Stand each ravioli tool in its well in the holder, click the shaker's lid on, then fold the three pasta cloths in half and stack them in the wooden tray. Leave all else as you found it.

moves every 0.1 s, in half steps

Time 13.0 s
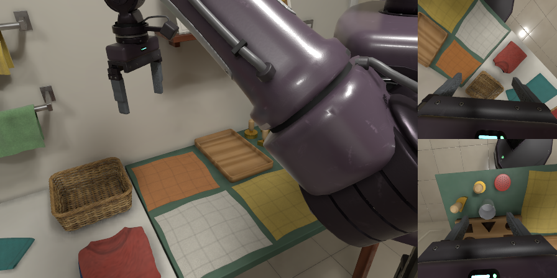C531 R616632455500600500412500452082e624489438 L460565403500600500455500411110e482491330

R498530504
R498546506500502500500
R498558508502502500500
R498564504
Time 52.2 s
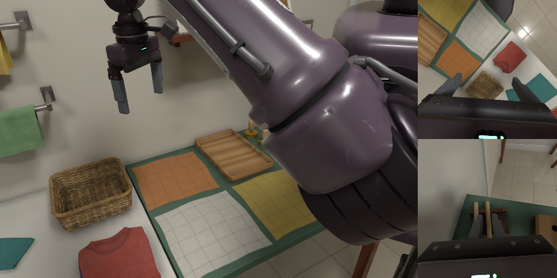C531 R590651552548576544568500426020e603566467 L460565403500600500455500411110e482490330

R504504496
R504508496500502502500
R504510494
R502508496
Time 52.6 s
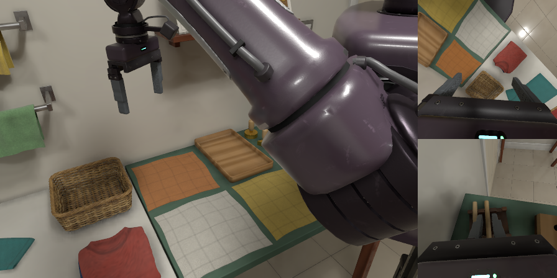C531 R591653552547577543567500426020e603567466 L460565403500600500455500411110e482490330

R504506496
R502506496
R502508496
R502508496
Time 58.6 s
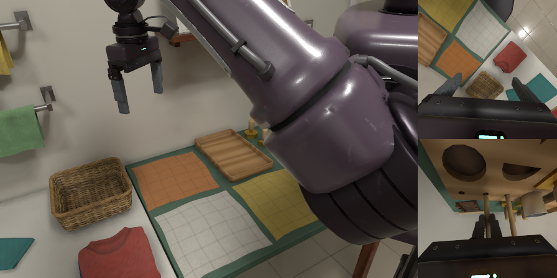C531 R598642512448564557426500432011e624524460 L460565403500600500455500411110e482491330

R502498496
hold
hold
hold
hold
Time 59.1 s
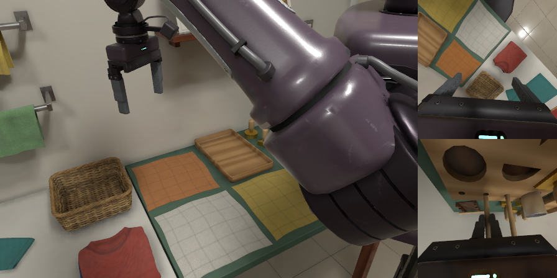C531 R598642512448564557426500432011e624524460 L460565403500600500455500411110e482491330

R500498498
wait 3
R500500498
R500504498
R500506498
R500504498
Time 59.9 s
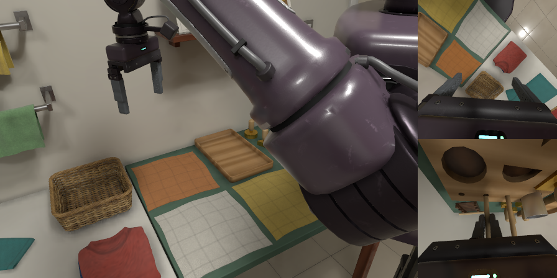C531 R598643512448564557426500432011e624525461 L460565403500600500455500411110e482491330

R502504498
R502504496
R502504496
R502504498
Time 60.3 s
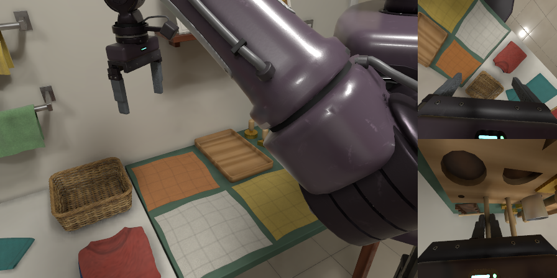C531 R598644512448564557426500432011e623527461 L460565403500600500455500411110e482491330

R500506498
R500506498
R500504498
R502504496
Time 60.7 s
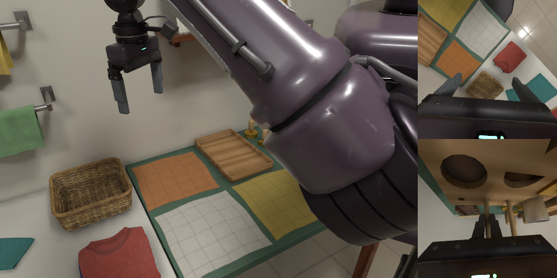C531 R598646512448564557426500432011e623528462 L460565403500600500455500411110e482491330

R502504496
R500504498
R500504498
R500504498
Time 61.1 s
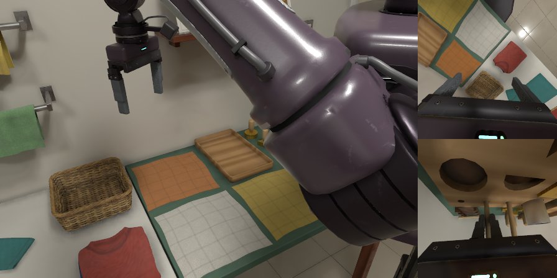C531 R598647512448564557426500432011e622530463 L460565403500600500455500411110e482491330

R502506496
R500498498
hold
hold
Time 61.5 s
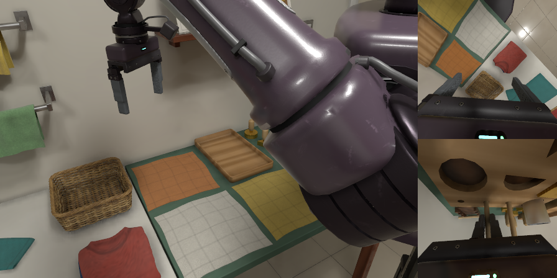C531 R598647512448564557426500432011e622530463 L460565403500600500455500411110e482491330

hold
R502498496
hold
R502498498500500500522
hold
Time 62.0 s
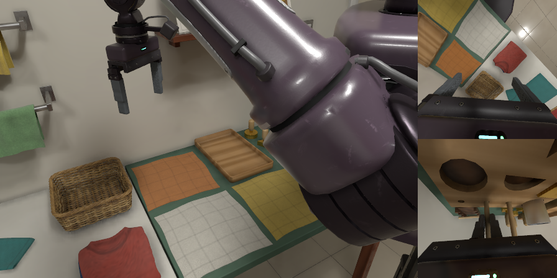C531 R598647512448564557426500432011e622530463 L460565403500600500455500411110e482491330

hold
R500498496
hold
hold
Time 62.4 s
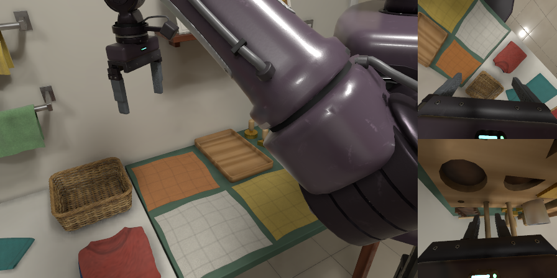C531 R598647512448564557426500432033e622530463 L460565403500600500455500411110e482491330

hold
hold
hold
hold
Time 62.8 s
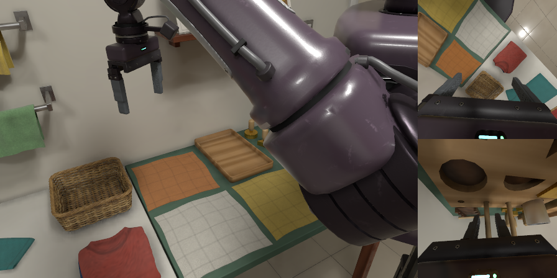C531 R598647512448564557426500432033e622530463 L460565403500600500455500411110e482491330

hold
R502496496
R510484488
R520472480
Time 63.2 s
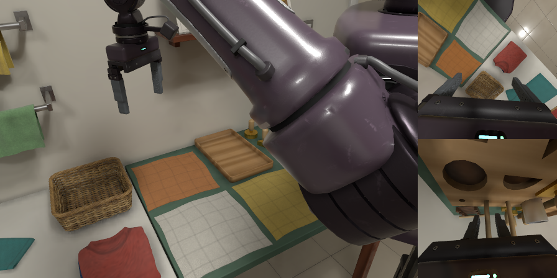C531 R599646511448564557426500432033e623528462 L460565403500600500455500411110e482491330

R536462482500494492500
R548460492502488484497
R552472510502484476500
R550488526500482472500
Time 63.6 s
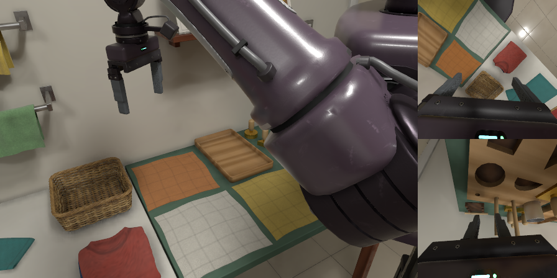C531 R609639511453571553434511426030e624520459 L460565403500600500455500411110e482491330

R548492534500480470500
R544492536502480468497
R524496538502480468500
R502498540500482470500
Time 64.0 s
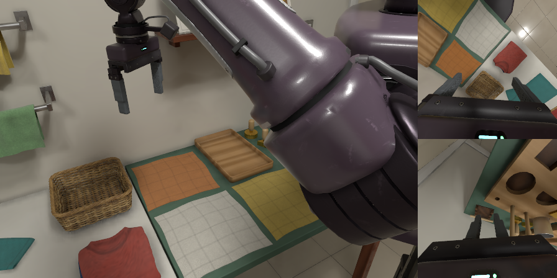C531 R616638519461579547449524418027e623515459 L460565403500600500455500411110e482491330

R488498542500482470500
R482500542502480468500
R478502544502480468500
R478500544500480468497
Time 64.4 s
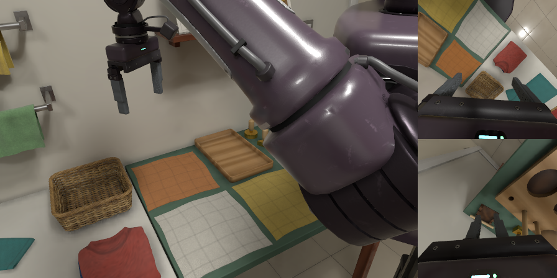C531 R612639530476587543471536411027e619513460 L460565403500600500455500411110e482491330

R480500544500482468500
R480500544502482470500
R480500542500480470500
R480498544500480468500
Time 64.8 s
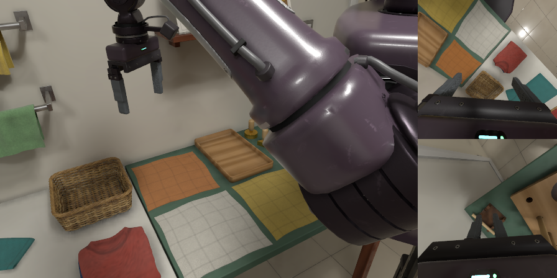C531 R607639541491591540494540408024e615516463 L460565403500600500455500411110e482490330

R478500542502480468500
R478504538502480470500
R476510528502482470500
R476514518502482468497
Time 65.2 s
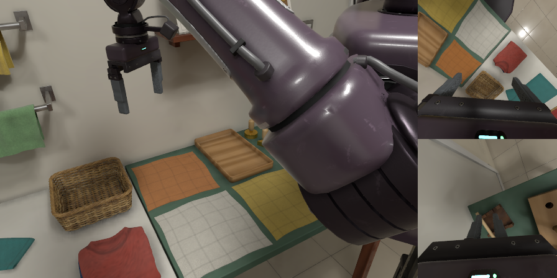C531 R601641549506591541518540410024e612523467 L460565403500600500455500411110e482490330

R474514512502480468500
R474514510502480470500
R474516510502480470500
R476516510502480468500
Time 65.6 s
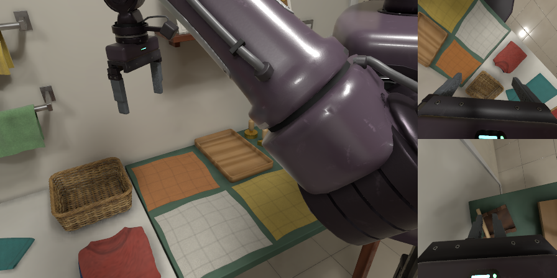C531 R596645552519588544538535414021e612537469 L460565403500600500455500411110e482490329

R476516510500482468500
R474514510500480470500
R470514510502480470500
R472512512502480470500
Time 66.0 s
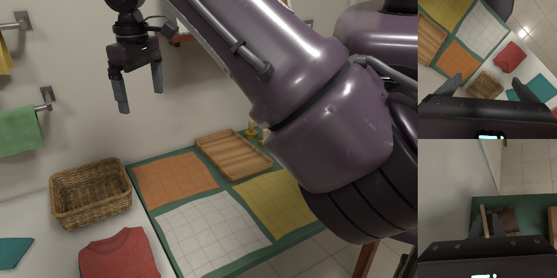C531 R589649555534581548559522422021e609555468 L460565403500600500455500411110e482490330

R476510508502484474500
R484506506502488482500
R492502502502494492500
R500498498502498498500
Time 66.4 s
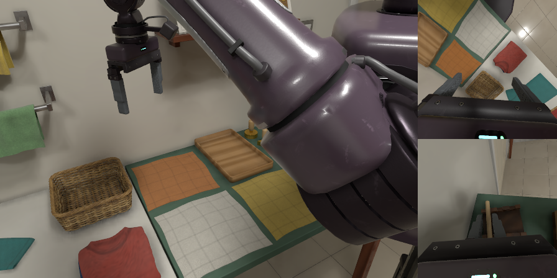C531 R586651557539576552567515427021e603562468 L460565403500600500455500411110e482490329

hold
R502496496
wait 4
R502496496
hold
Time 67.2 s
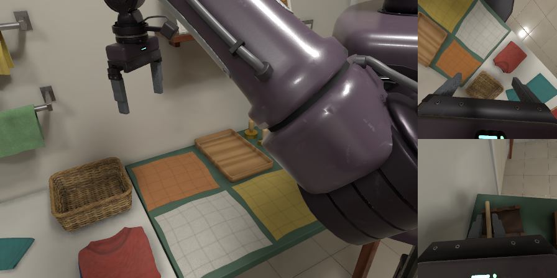C531 R586651557539576552567515427021e604562468 L460565403500600500455500411110e482490330

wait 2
R502502496
R502506498
R502508498
R502508498
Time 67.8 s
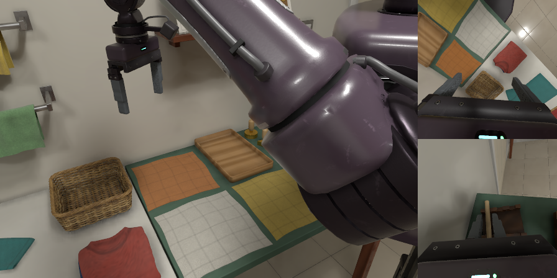C531 R586652557539576552567515427021e603563468 L460565403500600500455500411110e482490330

R502508498
R502506496
R502506496502502500500
R502508498
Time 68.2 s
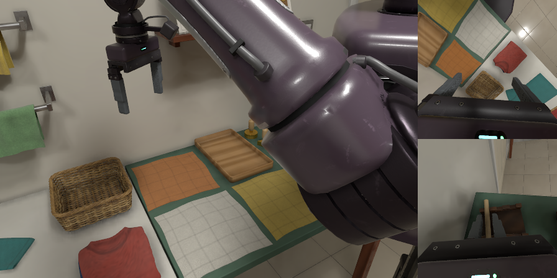C531 R586654557539576552567516427021e602565467 L460565403500600500455500411110e482490330

R500508498500500500500
R500508498
R500508498
R500508498
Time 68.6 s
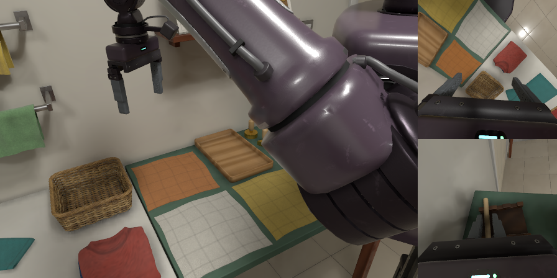C531 R586657558540576552566515427021e600567467 L460565403500600500455500411110e482490330

R500508498
hold
hold
hold
R502498496500500500479
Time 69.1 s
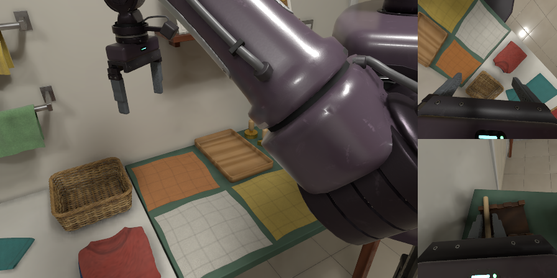C531 R586659558540576552566516427021e600568467 L460565403500600500455500411110e482490329

hold
hold
R500496496
hold
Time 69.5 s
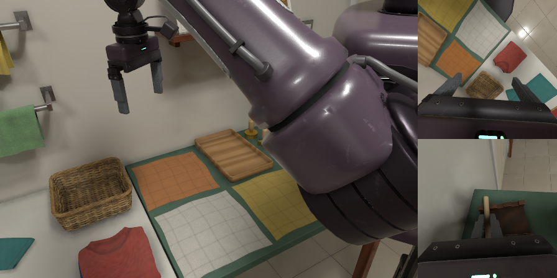C531 R586659558540576552566515427011e599568467 L460565403500600500455500411110e482490330

hold
hold
hold
R502478496
R502458496
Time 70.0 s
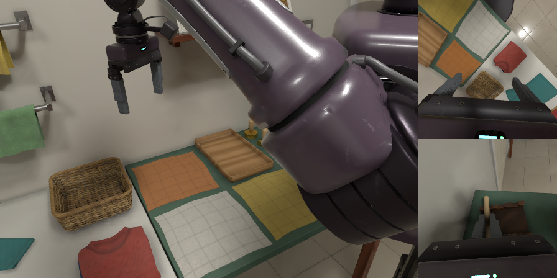C531 R586656558540576552566516427010e600567467 L460565403500600500455500411110e482490330

R506440492500504504500
R510432488500506510500
R514446482502512518500
R518470476500518526500
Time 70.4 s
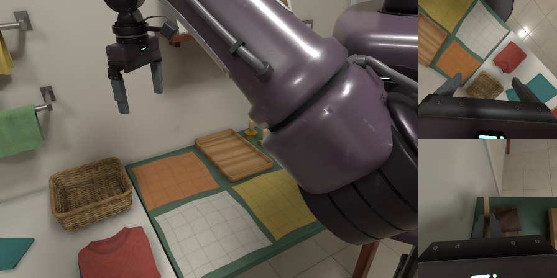C531 R588645555535579550559523423010e607557468 L460565403500600500455500411110e482490329

R520480474500520528500
R520480474500520528500
R520480474500518530500
R518480472500518530500
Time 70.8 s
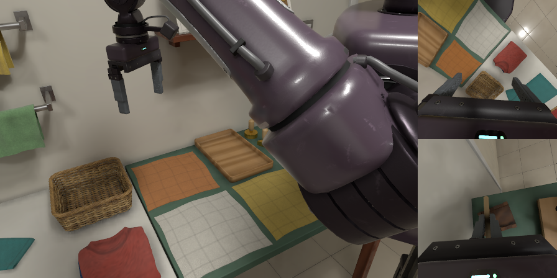C531 R592641551524586546541534415011e612540469 L460565403500600500455500411110e482490330

R516480470500520528500
R518480472500520528500
R520480474500518528500
R520480474500518530500
